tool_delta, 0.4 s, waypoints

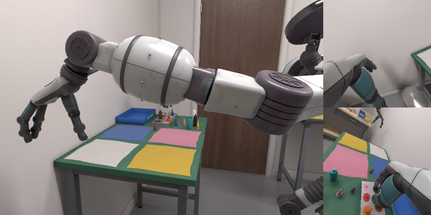R 47 281 1394, 0 100 0, -67 -1 -74, 28, tips 21 34 153, 30 82 155, 5 82 154. L -288 198 559, 0 100 0, 100 0 -5, 119, tips 21 13 152, 30 -130 154, 6 -130 154. Base. Camera 413, 0 21 98, 100 0 0

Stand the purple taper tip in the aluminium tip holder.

R560502503500501455501t500499500i500500500m500500500 L500500500 B500500500
